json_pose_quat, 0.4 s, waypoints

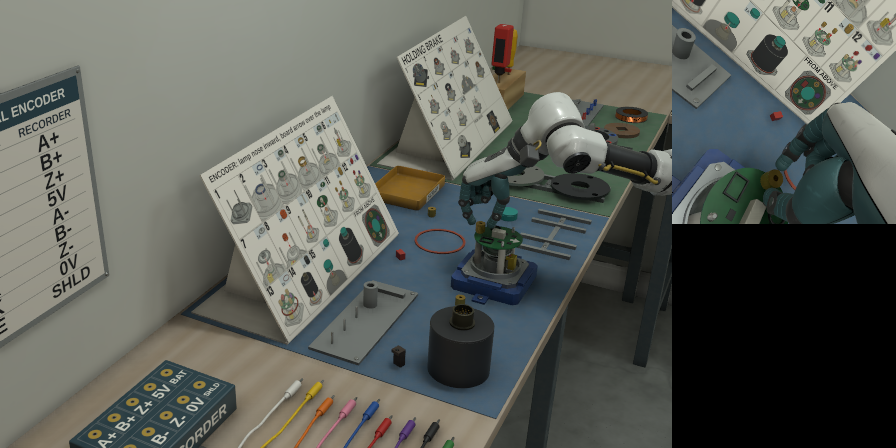R 528 -383 116, -1 0 -100, 71 -71 -1, 9, tips 15 30 124, 16 64 125, 7 45 63, -10 43 56, -22 42 52. Base. Camera 1256 756 797, -33 -82 -46, -93 37 0
{"arm": {"position": [0.528, -0.383, 0.116], "rotation": [0.002, -0.924, -0.382, 0.004], "gripper": 0.009, "thumb": [0.015, 0.030, 0.124], "index": [0.016, 0.064, 0.125], "middle": [0.007, 0.045, 0.063], "ring": [-0.010, 0.043, 0.056], "little": [-0.022, 0.042, 0.052]}, "base": [0.000, 0.000, 0.000]}

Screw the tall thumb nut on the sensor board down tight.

{"arm": {"position": [0.527, -0.383, 0.115], "rotation": [0.000, -0.673, -0.740, 0.003], "gripper": 0.010, "thumb": [0.015, 0.029, 0.125], "index": [0.015, 0.065, 0.125], "middle": [0.007, 0.044, 0.071], "ring": [-0.010, 0.042, 0.064], "little": [-0.021, 0.040, 0.057]}}
